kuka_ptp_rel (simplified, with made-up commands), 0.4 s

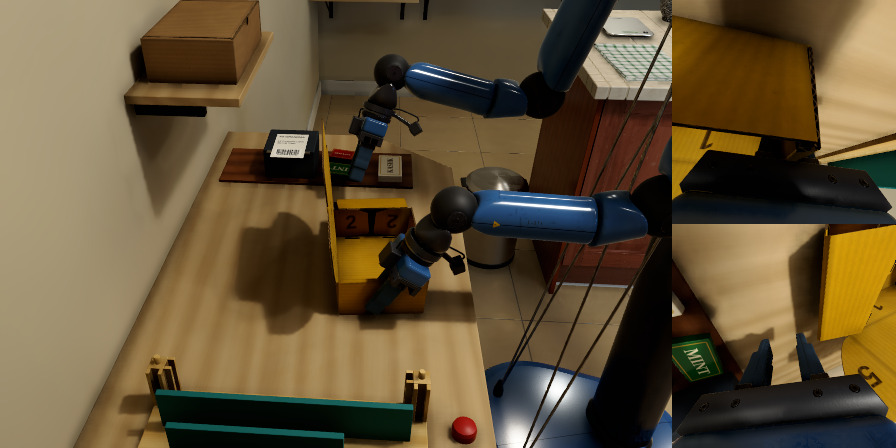R joints 10 8 97 20 -86 2, 558 -224 86, 37 28 -88, 10 94 34, 35. L joints -12 6 87 -5 -60 7, 586 122 28, 55 -4 -84, 11 99 2, 14. Torso joints 831. Base. Camera 771 907 755, -12 -81 -57, -99 15 0

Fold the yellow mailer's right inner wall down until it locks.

R: PTP_REL {A1 -1.66, A2 -4.94, A3 3.72, A4 1.14, A5 8.93, A6 1.87}
L: PTP_REL {A1 0.02, A2 -0.07, A3 0.12, A4 0.02, A5 -0.02, A6 -0.02}
L: GRIP(11.6)
